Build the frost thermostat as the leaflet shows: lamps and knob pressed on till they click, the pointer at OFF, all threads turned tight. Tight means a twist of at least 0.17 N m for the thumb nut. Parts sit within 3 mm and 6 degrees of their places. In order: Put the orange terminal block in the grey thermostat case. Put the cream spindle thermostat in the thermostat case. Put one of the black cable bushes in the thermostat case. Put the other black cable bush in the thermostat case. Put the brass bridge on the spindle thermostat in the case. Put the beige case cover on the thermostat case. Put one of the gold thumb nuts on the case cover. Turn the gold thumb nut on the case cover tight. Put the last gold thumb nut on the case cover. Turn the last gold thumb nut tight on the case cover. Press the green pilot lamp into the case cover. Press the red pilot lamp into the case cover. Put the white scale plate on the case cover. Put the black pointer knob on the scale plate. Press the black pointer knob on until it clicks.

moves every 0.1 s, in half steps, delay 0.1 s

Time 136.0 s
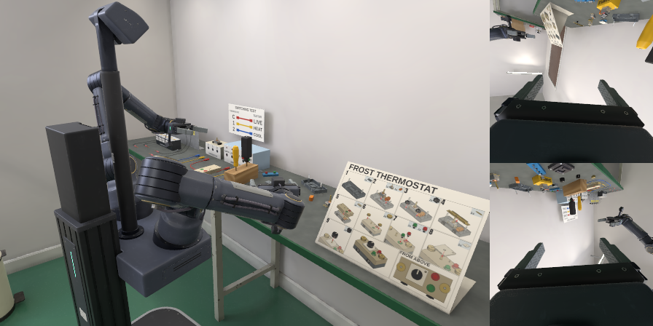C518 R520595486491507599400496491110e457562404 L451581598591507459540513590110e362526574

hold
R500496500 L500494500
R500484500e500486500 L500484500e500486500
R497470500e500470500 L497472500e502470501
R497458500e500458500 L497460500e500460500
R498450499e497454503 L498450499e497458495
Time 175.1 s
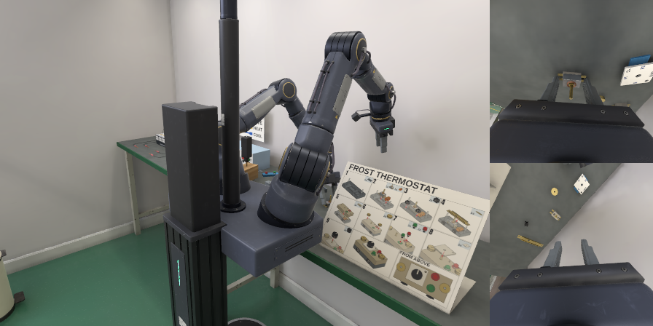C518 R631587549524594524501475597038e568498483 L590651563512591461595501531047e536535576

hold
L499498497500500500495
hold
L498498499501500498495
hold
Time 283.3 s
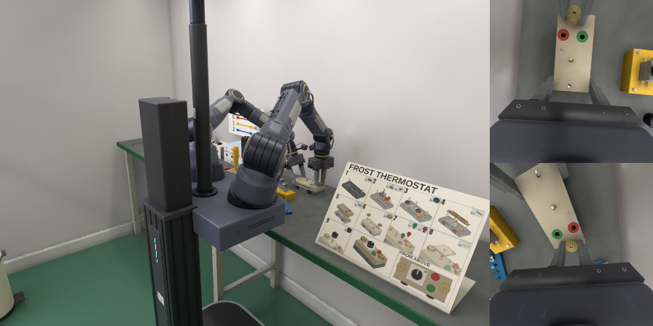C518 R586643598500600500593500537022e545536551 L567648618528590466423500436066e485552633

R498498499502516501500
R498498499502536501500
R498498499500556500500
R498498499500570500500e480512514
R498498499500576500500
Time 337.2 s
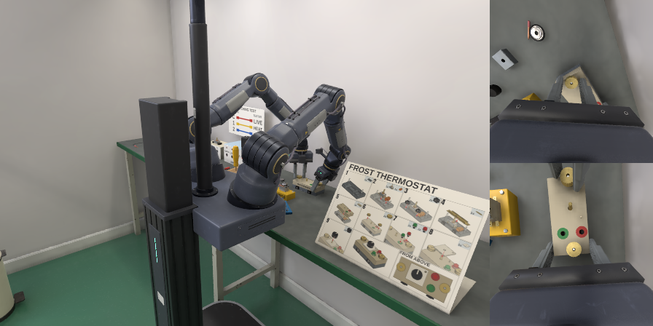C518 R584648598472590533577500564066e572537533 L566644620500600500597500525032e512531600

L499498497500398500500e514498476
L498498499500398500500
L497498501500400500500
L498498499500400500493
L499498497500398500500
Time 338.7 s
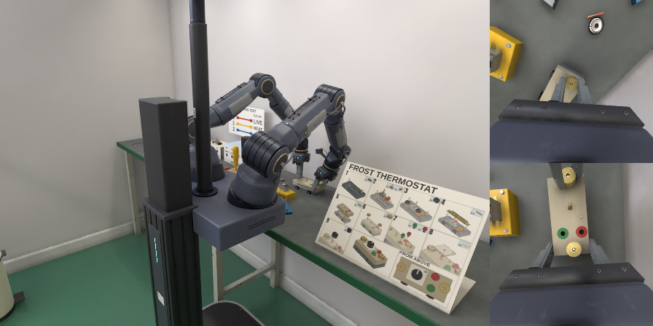C518 R584648598472590533576500564066e572537533 L566643620500600500558500582022e516530592

L498500499500602500500
L498500496500604500500
L498500496500604500500
L498500496500604500500
L498500496500602500500
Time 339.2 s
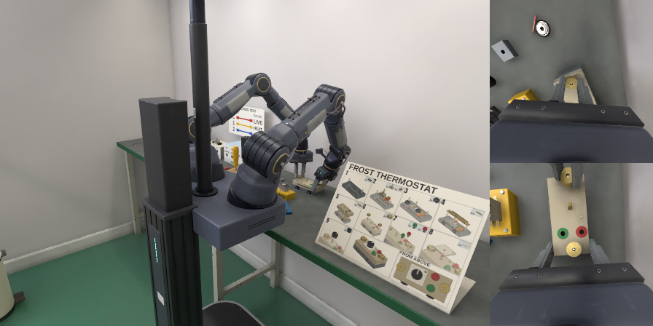C518 R584648598472590533576500564066e572537533 L566643620500600500600500497022e512531601

L498498496500584500500
L497498498500564500500e488512525
L497498498500536500500
hold
hold
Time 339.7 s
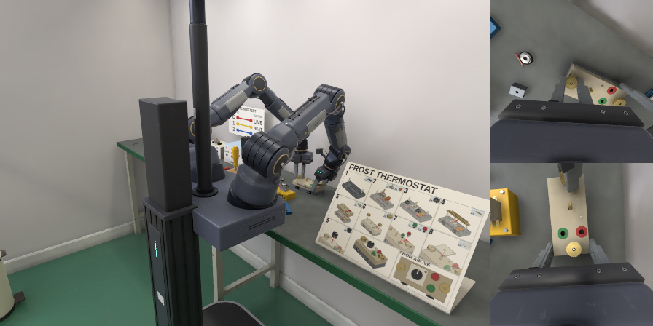C518 R584648598472590533576500565066e572537533 L566643620500600500587500451022e509532605

L499498497500522500500
L499498497500548500500
L499498497500570500500
L498498499500588500500
L497498498500596500500
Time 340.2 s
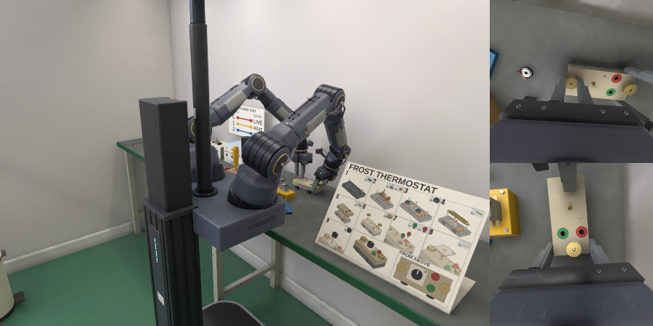C518 R584648598472590533576500565066e572537533 L566643620500600500554500416022e507534609

L497498498500598500500
L497498498502596501500
L498498499502598501500
L498498499502600501500
L498498499500600500500
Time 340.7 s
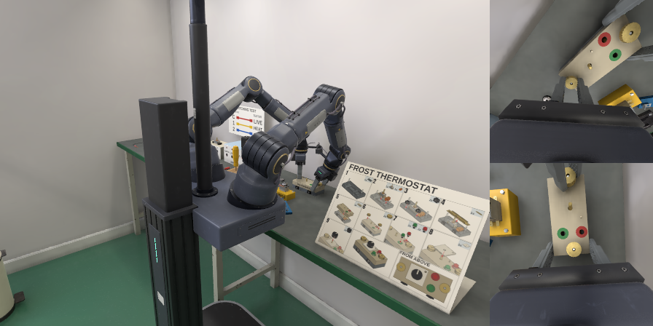C518 R584648598472590533576500564066e572537533 L566643620500600500467500406023e504537614

L497498498500598500500
L497498498500596500500
L498498496500580500500
L498498496500562500500e493518517
L498498496500536500500
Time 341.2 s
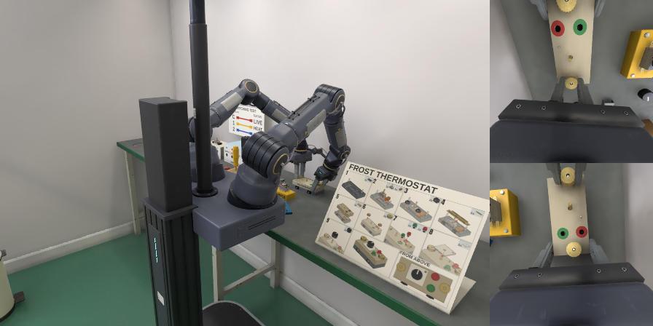C518 R584648598472590533577500564066e572537533 L566643620500600500410500455023e501541619

hold
hold
L498498496500522500500
L499498497500542500500
L498498496500562500500
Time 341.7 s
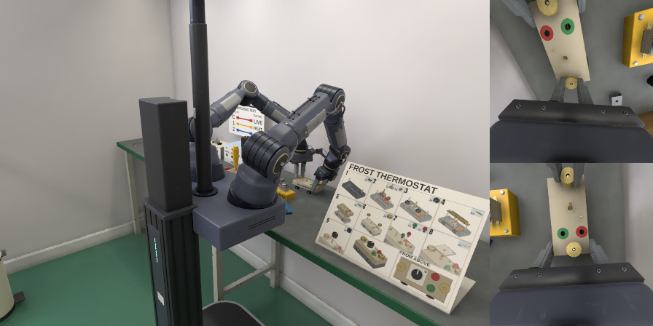C518 R584648598472590533577500564066e572537533 L566643620500600500404500473023e500542620

L498498496500576500500
L498498496500570500500
L497498498500552500500
L498498499500530500504
hold
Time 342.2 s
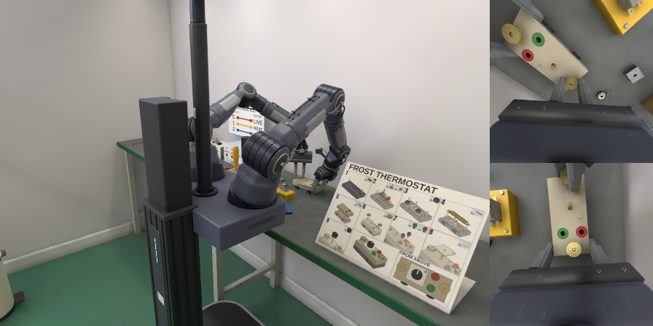C518 R584648598472590533577500564066e572537533 L566643620500600500403500523024e499544622

hold
hold
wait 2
L498498499502502501510
L498498499502502501508
hold
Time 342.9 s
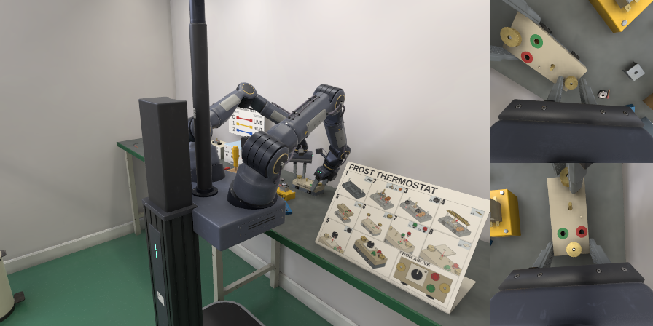C518 R584648598472590533577500564066e572537533 L566643620500600501403500525034e499544622

hold
L499500497500488500500
L499500497498466499500
L498498499498442499500
L498496499500418500500
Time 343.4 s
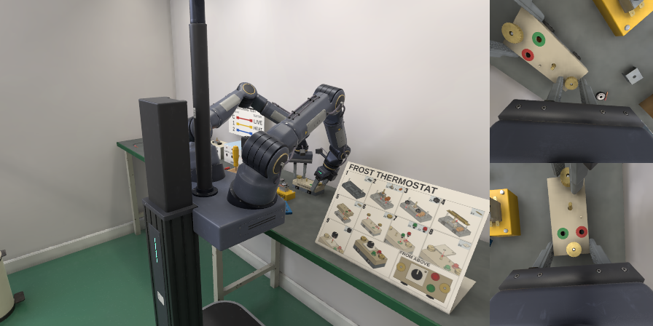C518 R584648598472590533576500565066e572537533 L566644620500600500400500507032e500543621

L498498499500406500500
L499498497500402500500e510490487
L498498499500402500500
L498498499500402500500
L499498497500400500500
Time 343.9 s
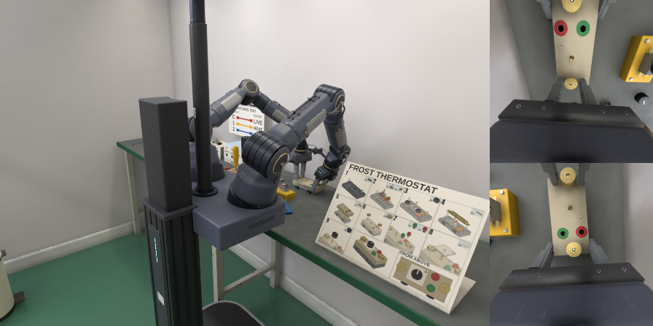C518 R584648598472590533576500565066e572537533 L566643620500600500432500427032e503539617

L498498496500402500500
L498498499500402500500
L498498499500404500500
L498498499500404500500
L498498499500404500500
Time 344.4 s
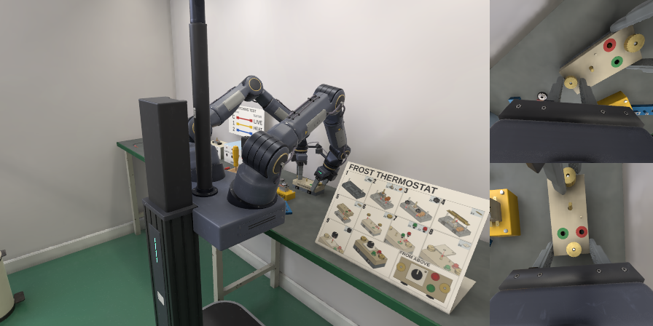C518 R584648598472590533576500564066e572537533 L566644620500600500519500402032e506534610

L498498499500404500493e512496484
L501498498498402499500
L498498499498410499500
L499498497500430500500
L498498499500468500500
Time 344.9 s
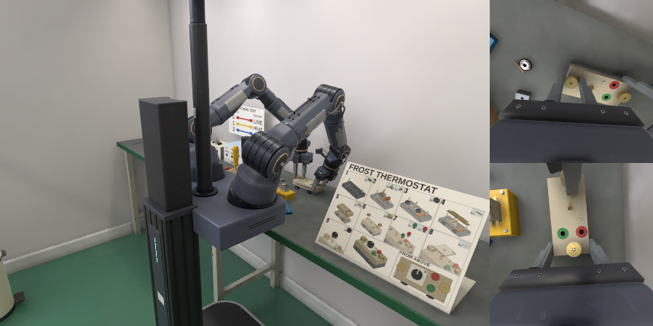C518 R584648598472590533576500564066e572537533 L566643620500600499587499451025e509532605

L498498499500516500493
L498498499500548500500
L498498499500558500493
L499498497500544500500
L498498499500522500500
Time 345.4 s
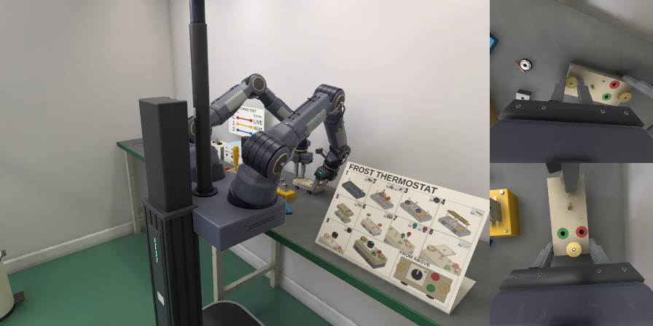C518 R584648598472590533577500564066e572537533 L566643620500600499574499432023e508533607

hold
hold
L498498499501504498500
hold
L498498499500514500500
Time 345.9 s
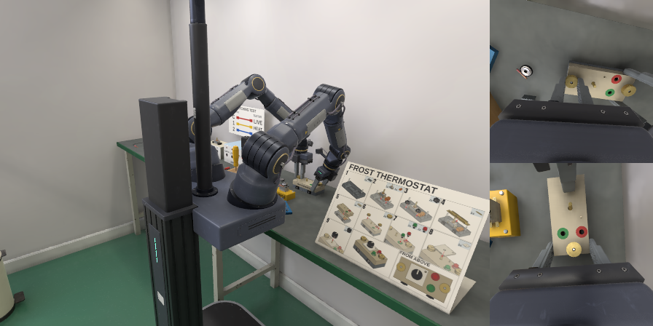C518 R584648598473590533577500564066e572537533 L566643620500600499570499428023e508533608

L498498499502536501500
L498498496502560501500
L498498496500582500500
L499498497500594500504
L501500498500596500500
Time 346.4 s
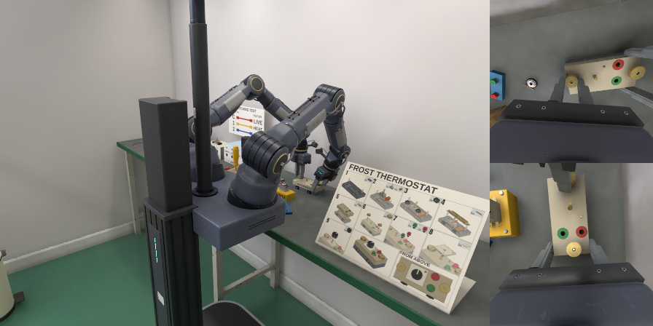C518 R584648598472590533577500564066e572537533 L566643620500600500527500404024e506535611

L499500497500598500500
L498500496500598500504
L498500496500600500504
L499500497500596500500e485524526
L498498496500596500500
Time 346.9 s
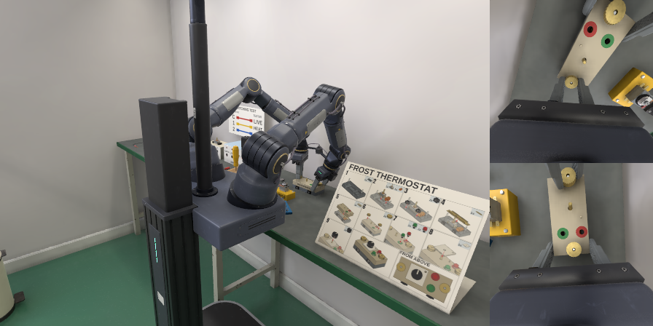C518 R584648598472590533576500565066e572537533 L566643620500600501439500421024e502539617

L497498498500596500504
L498500496500590500504
L498500496500572500500
L497500498500546500500
L497500498499520502500
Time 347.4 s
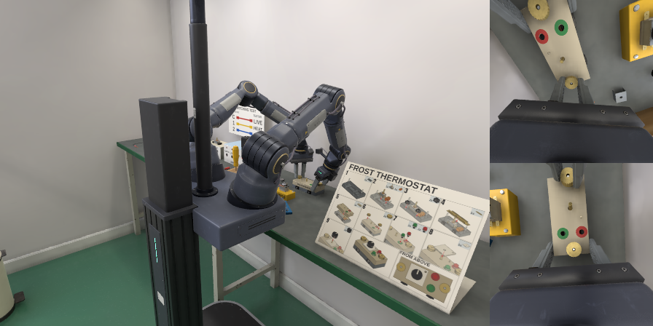C518 R584648598472590533576500565066e572537533 L566643620500600500401500485023e500542621

L498500499499504502504
hold
hold
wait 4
L498500499500518500500
L498500499502540501500
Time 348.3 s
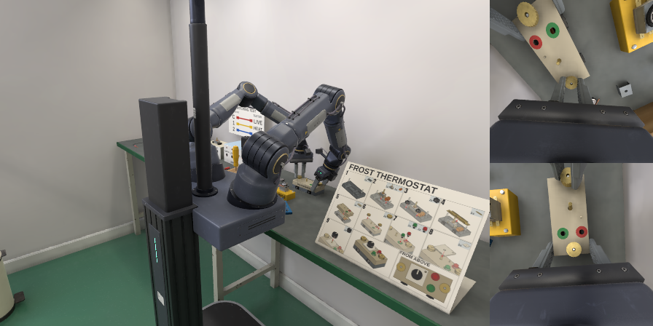C518 R584648598472590533576500565066e572537533 L566643620500600500400500491023e500543621

L498500499502562501500
L498500496500576500500
L497498498500568500504
L497498498500550500500
L498498499500528500500
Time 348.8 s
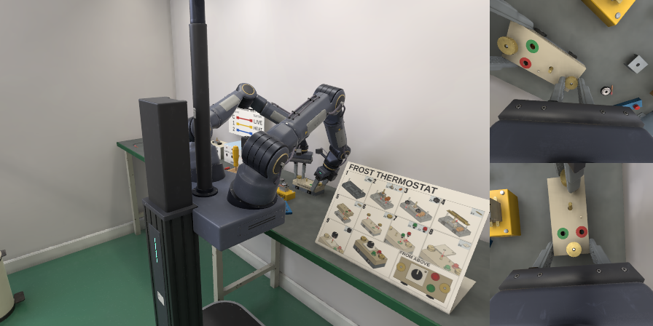C518 R584648598472590533577500564066e572537533 L566643620500600500410499545024e499545623

hold
hold
L498498499501500498500
hold
hold
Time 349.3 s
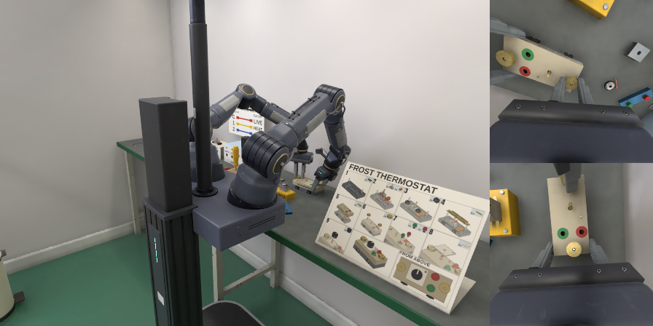C518 R584648598472590533576500565066e572537533 L566643620500600501415500552024e498545623

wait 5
R498498499500500500518 L497498501500500500510
hold
hold
hold
hold
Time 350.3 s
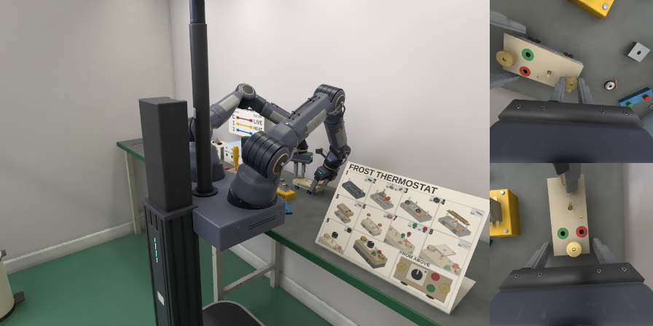C518 R584648598472590533576500565084e572537533 L566643620500600501415500552034e498545623

hold
R499490497 L499488497
R499474497 L499472497
R499452495 L490458506503494499500
R501434491 L470452520506486501500
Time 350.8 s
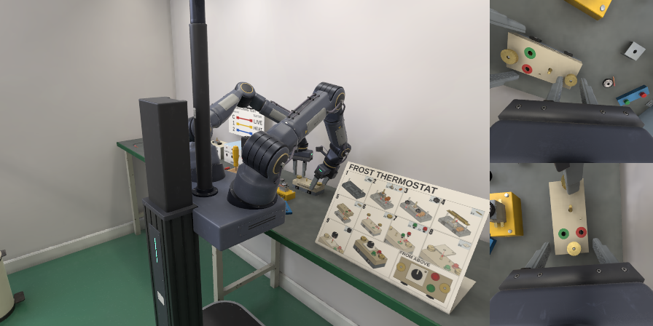C518 R584643598472590533576500565084e571534532 L565638621500600501414499551034e496541623

R507422479499504495500 L452456535511478501500e462460506
R512420459495508488500 L442470545514470499500
R517422445494510487500e460426466 L442482550516468500500
R520424440494510487500 L452488551516468500500
R522422437493510484500 L465492554517468498500
